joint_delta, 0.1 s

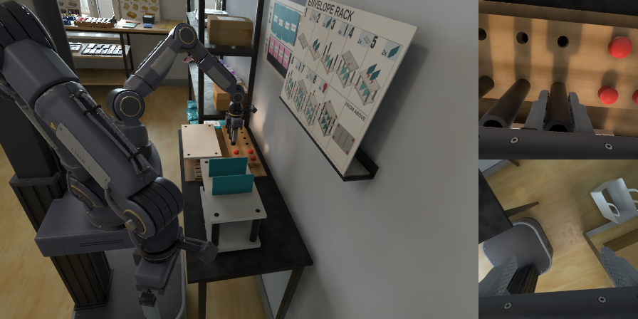R joints 39 -10 -11 121 -18 54 -22, 207 -449 242, 0 0 -100, -33 -94 0, 110. L joints 26 45 11 88 -38 47 8, 502 354 74, 0 0 -100, 2 -100 0, 24. Torso joints 517. Base. Camera 250 -751 772, 21 78 -59, 98 -19 9

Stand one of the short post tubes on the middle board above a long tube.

L499493502502503505499476 B500500500
